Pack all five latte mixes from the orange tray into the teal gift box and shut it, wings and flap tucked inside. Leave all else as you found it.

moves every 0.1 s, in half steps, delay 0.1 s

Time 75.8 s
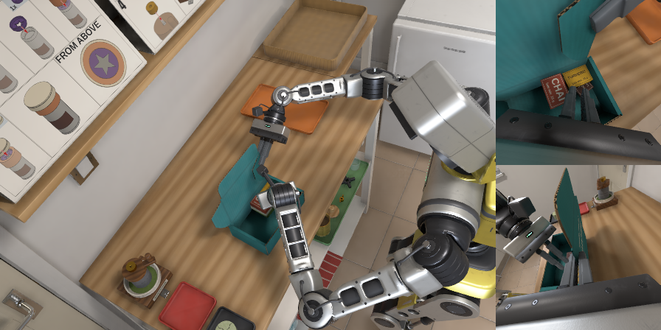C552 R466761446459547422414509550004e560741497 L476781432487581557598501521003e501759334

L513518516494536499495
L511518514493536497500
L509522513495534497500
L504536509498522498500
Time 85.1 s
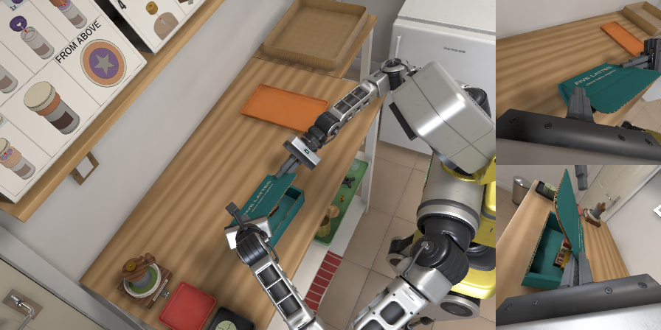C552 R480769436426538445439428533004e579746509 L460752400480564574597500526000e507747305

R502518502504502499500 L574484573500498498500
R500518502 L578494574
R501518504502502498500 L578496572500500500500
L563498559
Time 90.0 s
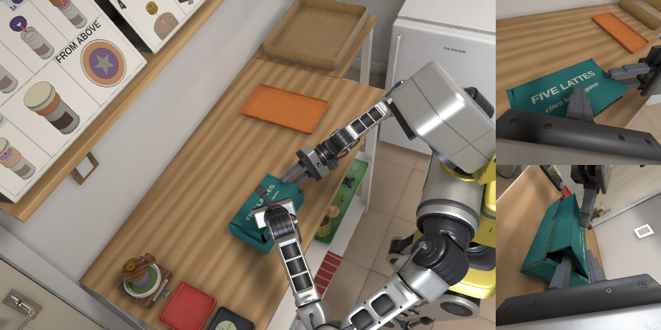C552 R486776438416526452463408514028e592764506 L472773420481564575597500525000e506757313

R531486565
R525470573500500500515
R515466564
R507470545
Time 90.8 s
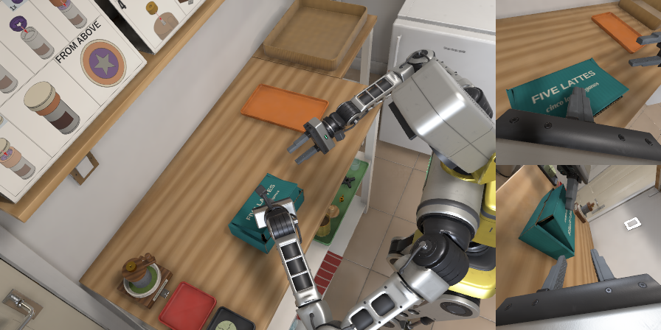C552 R492769455416526452463408514045e601746516 L472773420481564574597500525000e506757313

L500502500
L504508499
L506516499
L510526500
L512530500498502498500
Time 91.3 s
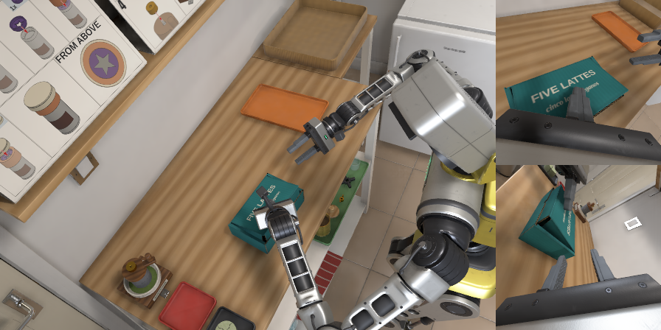C552 R492769455416526452463408514045e601746516 L473776419480564574597500526000e507758313

L512528500
L508524500
L504518501
L502514502
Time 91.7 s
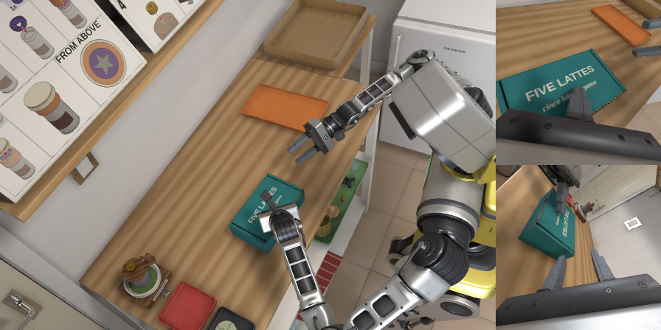C552 R492769455416526452463408514045e601746516 L475781420481564574597500525000e509760312

hold
hold
R499486506500500500504 L500486498
R501468514500500500511 L496466493500498500516
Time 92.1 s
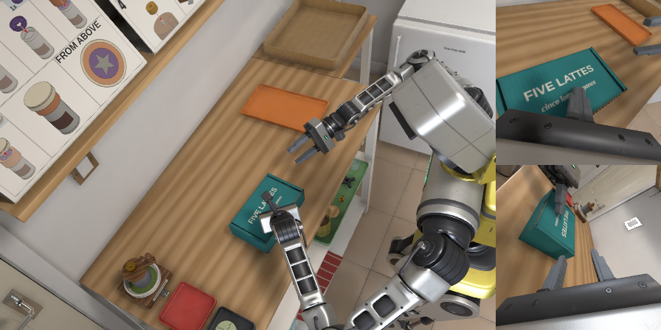C552 R492768456416526452463408514049e601745517 L475781419481565574597500525000e509760312

R505450524 L487446474
R505440525500500500504 L478442451500500500528
R503446524 L471444438
R503462516 L469448435500500500518
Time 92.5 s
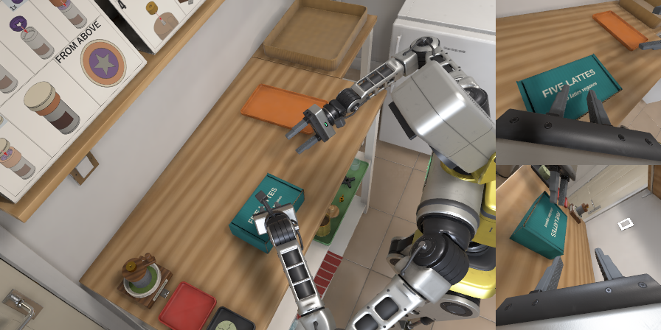C552 R493756461416526452463408514060e603733519 L471769410481564574597500525034e509753306

R502480508e503476504 L468450433
Re500488502 L469452435500500500508
L475460446
L482472463
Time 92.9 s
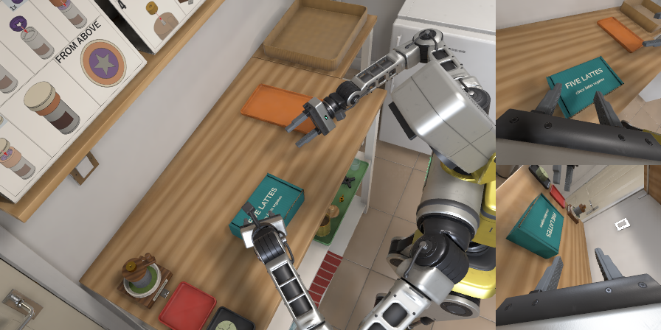C552 R493754462416526452463408514060e604730520 L464759397481564574597500526059e511746298

L490484482
hold
hold
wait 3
L502500502
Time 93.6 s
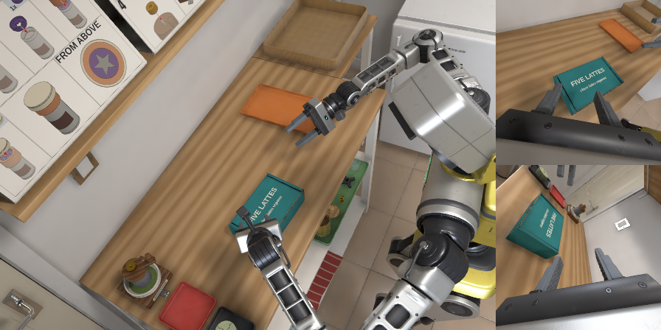C552 R493754462416526452463408514060e604730520 L463757394481564574597500526059e512745297

hold
hold
hold
hold
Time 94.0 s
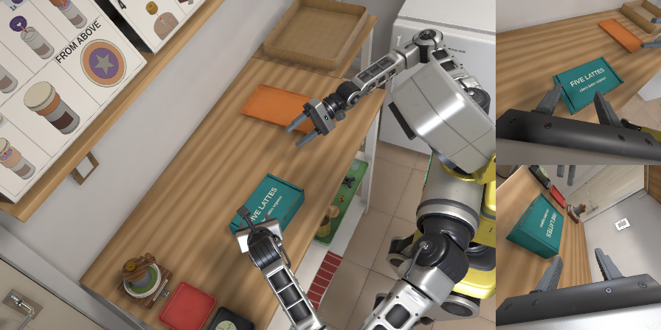C552 R493754462416526452463408514060e604730520 L463757395481564574597500526059e512745297

hold
hold
hold
hold
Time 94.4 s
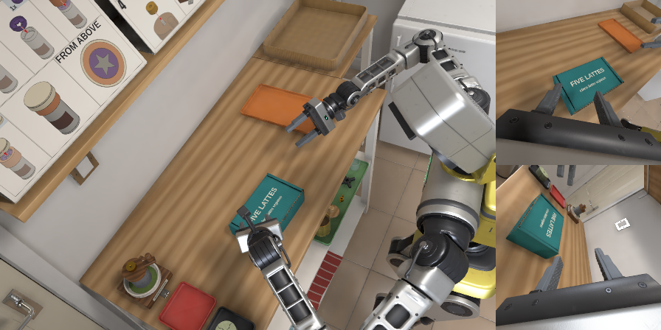C552 R493754462416526452463408514060e604730520 L463757395481564574597500526059e512745297

hold
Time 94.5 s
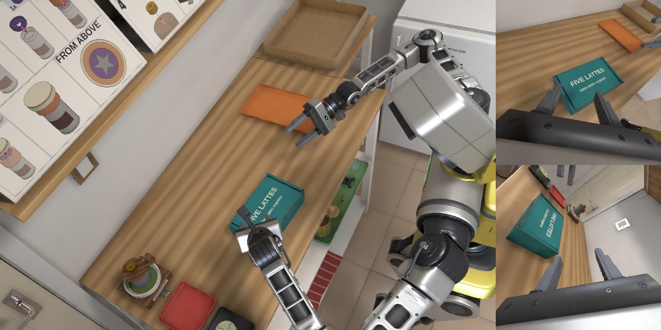C552 R493754462416526452463408514060e604730520 L463757395481564574597500526059e512745297

hold
hold
hold
hold
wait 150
done
